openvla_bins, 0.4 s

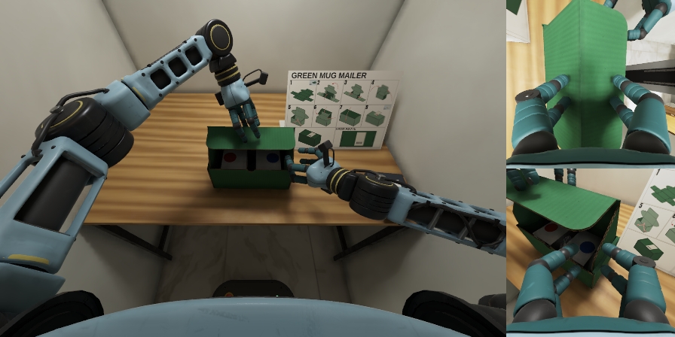R 125 -24 533, -47 -35 81, 84 -46 28, 31, tips 19 -23 131, 19 24 131, -19 23 131, -19 -23 131. L -7 -111 526, 37 76 54, -2 59 -81, 60, tips 19 38 131, 19 -38 131, -19 -39 130, -19 39 131. Base. Head 0 54. Camera 1385, 0 -58 -81

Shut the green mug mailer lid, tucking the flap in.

154 124 118 94 124 83 70 128 128 128 128 128 128 128 128 128 128 128 128 127 137 143 166 129 127 137 128 128 128 128 128 128 128 128 128 128 127 128 128 128 128 128 128
